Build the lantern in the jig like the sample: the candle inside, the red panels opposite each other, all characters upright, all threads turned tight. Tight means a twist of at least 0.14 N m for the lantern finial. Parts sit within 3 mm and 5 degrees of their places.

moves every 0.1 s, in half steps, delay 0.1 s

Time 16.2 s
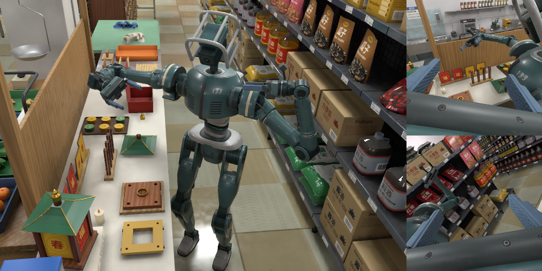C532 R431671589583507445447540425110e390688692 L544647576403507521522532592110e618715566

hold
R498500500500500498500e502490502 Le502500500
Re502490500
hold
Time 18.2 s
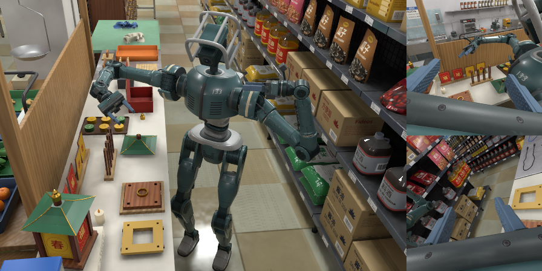C532 R426691575566524429427541445066e390683689 L544647576403507521522532592110e619715566

R472582444517530516500e493478462
R472580446515530517500e494474458
R472580446515532515500e495470450
R473576448515530515500e497468442
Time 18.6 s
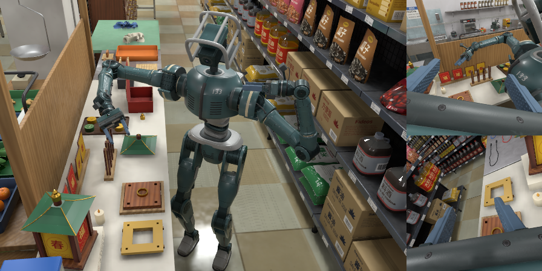C532 R420709563545541421412536468066e388679681 L544647576403507521522532592110e619715566

R479558459512522512500e500468447
R485540473509516508500e502470456
R488534479507514505500e508456457
R488534479507512505500e514444450
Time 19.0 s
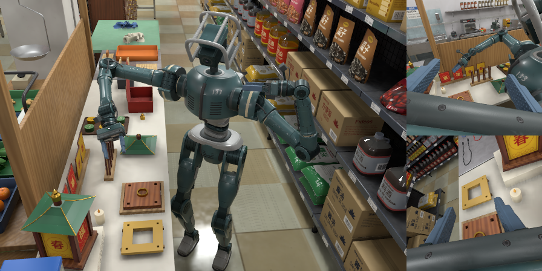C532 R415722554527551418405530487066e388673670 L544647575403507521522532592110e619715566

R488530479507512507500e516450450
R492532480507512505500e505490462
R490534480507512505500
R484534479507514507500
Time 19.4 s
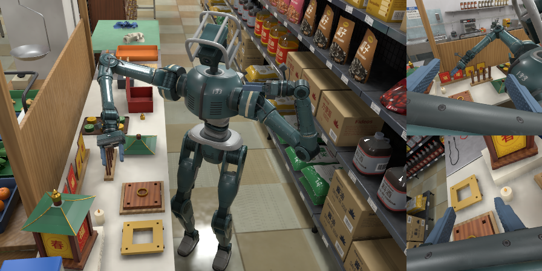C532 R413729549518556419403526497066e390665660 L544647576403507521522532592110e619715566

R484532479507514507500
R485538475509514508500
R478556465512520511500
R474574454516528513500
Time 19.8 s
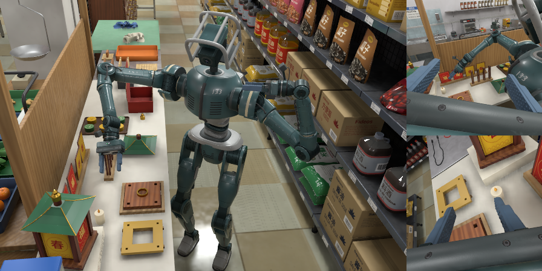C532 R410737544506561421402520508066e389674655 L544647576403507521522532592110e619715566

R471580450515530515500
R473578450515530517500
R472574454513528515500
R476566457512522512500
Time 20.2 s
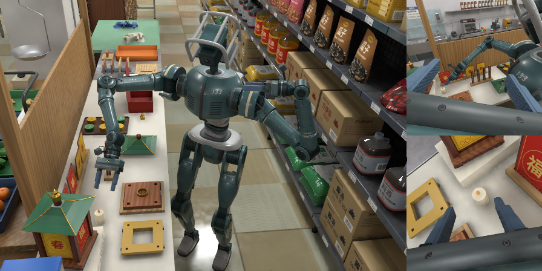C532 R404753533483569430405507530066e393683637 L544647576403507521522532592110e619715566

R482548466507512507500
R488530477e518514471
R494512491
R498502498
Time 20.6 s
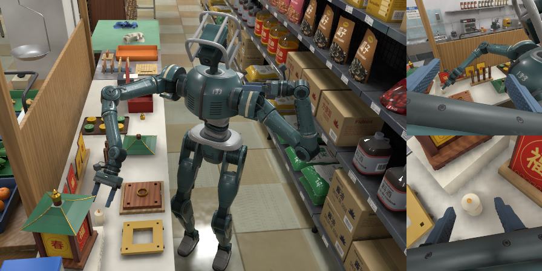C532 R401765526472571436409500541066e399690626 L544647575403507521522532592110e619715566

hold
hold
R504508491502498500500
R508518481
R505532476502498500500
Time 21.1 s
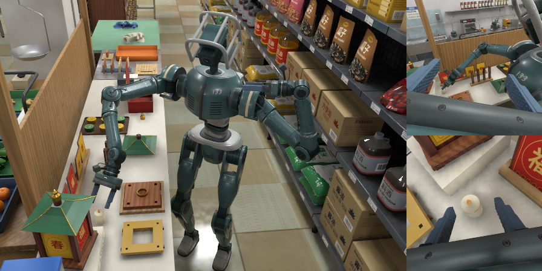C532 R401765525472571436408500540066e400690624 L544647576403507521522532592110e619715566

R497538473
R492538476
R491534482
R492528486
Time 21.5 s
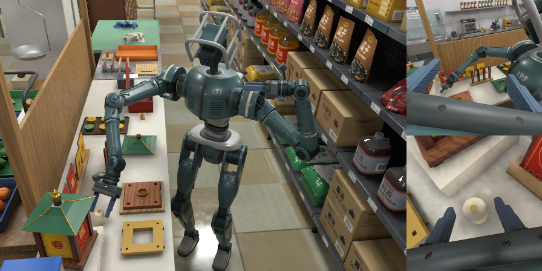C532 R401773519472572436408499539066e404696619 L544647576403507521522532592110e619715566

R494522489
R497510493
hold
hold
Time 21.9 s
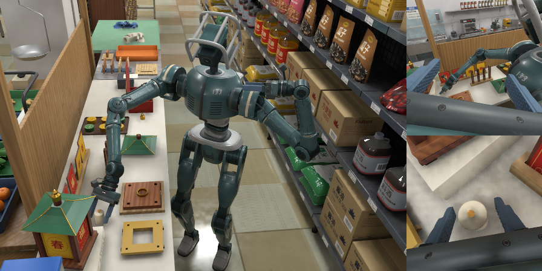C532 R399778517472572436408499539066e407699616 L544647576403507521522532592110e619715566

R498500500500500500461
R498500500
hold
hold
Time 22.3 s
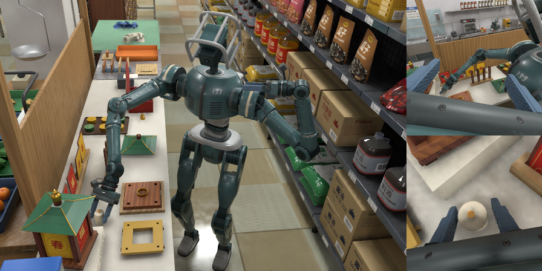C532 R399778517472572436408499539051e407699616 L544647576403507521522532592110e619715566

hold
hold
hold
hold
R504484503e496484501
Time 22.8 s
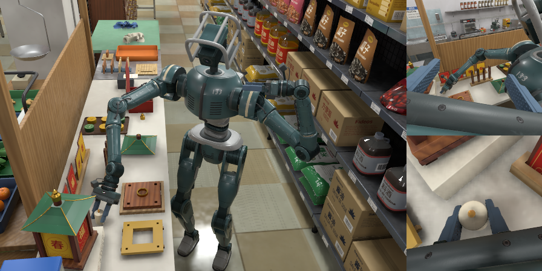C532 R399778517472572436408499539038e407699616 L544647576403507521522532592110e619715566

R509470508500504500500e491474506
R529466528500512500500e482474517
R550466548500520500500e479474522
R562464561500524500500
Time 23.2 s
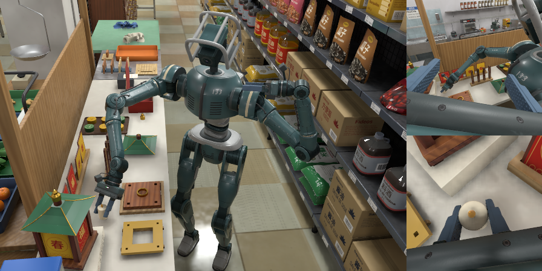C532 R404772521469572438410499545039e405695618 L544647575403507521522532592110e619715566

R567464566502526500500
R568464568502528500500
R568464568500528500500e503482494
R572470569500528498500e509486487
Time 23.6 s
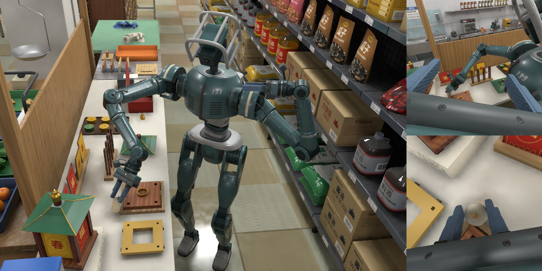C532 R418764536457571445421499562037e402691621 L544647576403507521522532592110e619715566

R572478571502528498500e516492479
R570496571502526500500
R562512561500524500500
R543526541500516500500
